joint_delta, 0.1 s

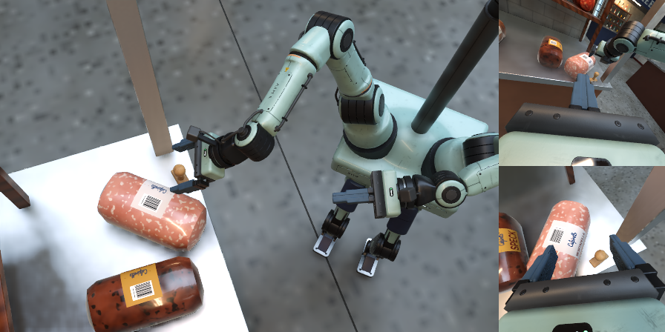R joints -11 -2 -18 95 -70 59 -103, 382 -485 1157, 32 -69 -65, -90 -44 3, 94. L joints -58 -2 -18 122 105 18 62, 318 -129 1227, 46 -87 -16, -85 -48 21, 0. Torso joints 312. Camera 785 -131 2323, -38 -17 -91, -43 90 2

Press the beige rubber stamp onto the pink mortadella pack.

R514431475571542433415500 L475625507419707483321500
